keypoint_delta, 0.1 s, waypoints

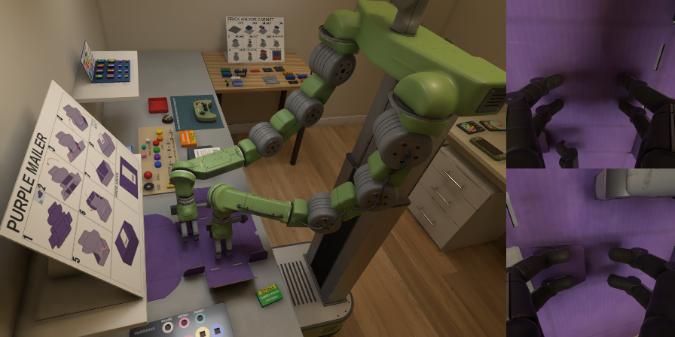R -128 971 671, 8 97 -24, 28 -25 -93, 39, tips 18 -28 131, 18 28 131, -18 28 131, -18 -28 131. L -16 970 637, -1 100 -1, 29 -1 -96, 69, tips 19 44 147, 18 -41 146, -18 -44 146, -18 47 146. Base. Camera 1767, 7 68 73, 99 -11 0

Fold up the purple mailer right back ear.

R500470510499501504501499496t499501500i500500500m500500500r500499501 L504519495503499495500499504t500502500i500500502m500506502r500491502 B500500500
